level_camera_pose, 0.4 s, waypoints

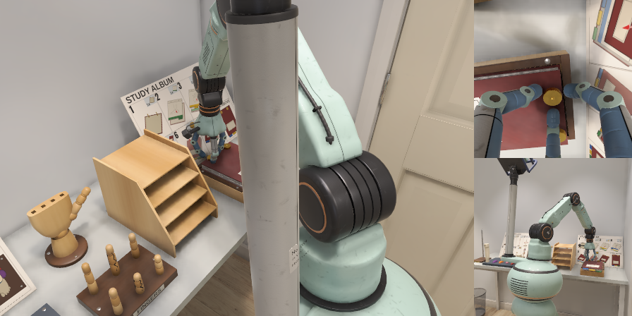R -72 649 914, 0 100 0, -29 0 96, 34, tips 0 -25 146, 22 12 146, -22 13 146. Base. Camera 1482, 1 59 81, 100 -1 0
R482662479500600500471500596034t500500500i500500500m500500500 B500500500

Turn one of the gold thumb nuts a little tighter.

R482662479500600500408500538035t500499500
